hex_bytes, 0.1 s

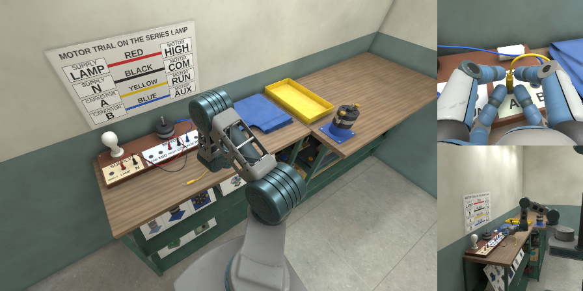R -49 690 725, -29 32 90, 74 67 0, 24, tips 0 -22 157, 21 0 157, 0 21 158, -20 0 157. Base. Camera 750, 0 74 67, 100 0 0

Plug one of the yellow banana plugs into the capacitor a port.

7FD7F681174983585CD41800800800800800800800800800800800800800800800
